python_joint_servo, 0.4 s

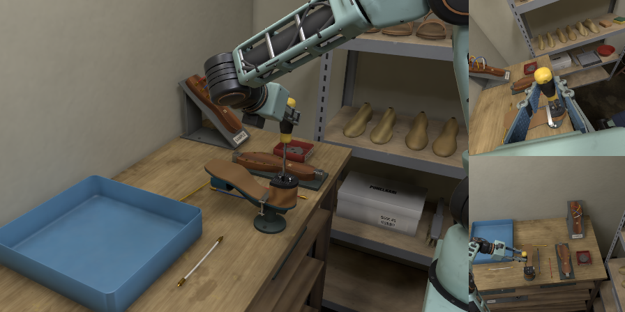R joints -44 18 -37 109 -49 76 -59, 445 -149 311, -3 -86 -51, -100 4 -1, 33. Torso joints 360. Base. Camera 127 677 657, 42 -79 -45, -88 -47 0
arm.servo_j([-0.766, 0.316, -0.654, 1.910, -0.859, 1.319, -1.033])
arm.gripper.move(0.033)
torso.move(0.360)
base.move(0.000, 0.000, 0.000)

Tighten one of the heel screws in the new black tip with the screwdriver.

arm.servo_j([-0.651, 0.203, -0.640, 1.844, -0.650, 1.256, -1.264])
arm.gripper.move(0.028)
